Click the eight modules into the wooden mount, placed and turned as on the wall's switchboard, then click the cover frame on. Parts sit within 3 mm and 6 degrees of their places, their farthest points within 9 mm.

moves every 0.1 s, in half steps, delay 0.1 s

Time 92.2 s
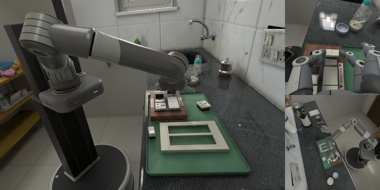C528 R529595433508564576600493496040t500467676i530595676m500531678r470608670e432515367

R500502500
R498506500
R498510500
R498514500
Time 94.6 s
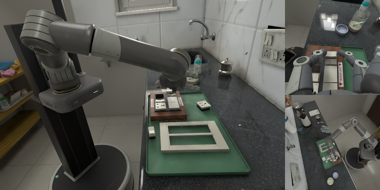C528 R529592432506564577600496496033t500471676i530625657m500527678r470625657e433514369

R501500496500500502500t500505500m500495500
R503500496501500504500t500505500m500495500
R503502496t500505500m500495500
R503504496500500502500t500505500m500495500
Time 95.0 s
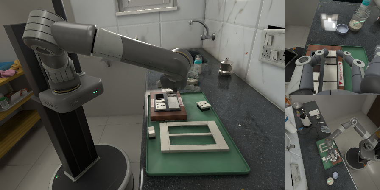C528 R530592431505564577600498496021t500476676i530625657m500521678r470625657e434515369

R501502496500500502500t500505500m500495500
R500502498500500502500t500505500m500495500
R500502498500500502500t500505500m500495500
Rt500502500m500499500
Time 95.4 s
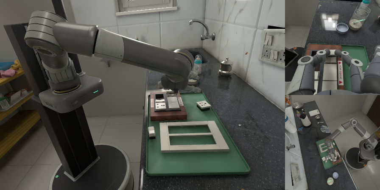C528 R530593431504564577600500495010t500482676i530625657m500515678r470625657e435515369

Rt500504498i500498502m500493497r500498502
Rt500502500i500500501m500498500r500500501
Rt500506498i500498502m500491497r500497502
R500500500t500511496i500493506m500484493r500495504
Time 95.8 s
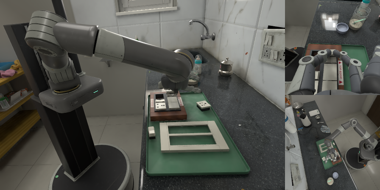C528 R530593431504564577600500495002t500485675i530624657m500510677r470624658e435515369

R500508500t500500501i500500499m500502501r500501499
R500514500i500505496r500505496
R500518500i500505496r500509492
R500518500i500505496m500503501r500505496
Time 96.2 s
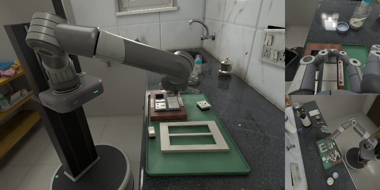C528 R530595431504564577600500496000t500487675i530622659m500510677r470623659e435516369

R500522500t500498501i500502498m500504502
R500520502
R500524502i500502498m500505502
R502530502t500497501i500503497
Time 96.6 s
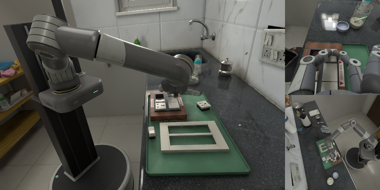C528 R530597431504564577600500495000t500488675i530622659m500511678r470623658e436518368

R501530504t500496502r500502498
R501534504
R501536504t500495503i500504496m500504502
Rt500494503
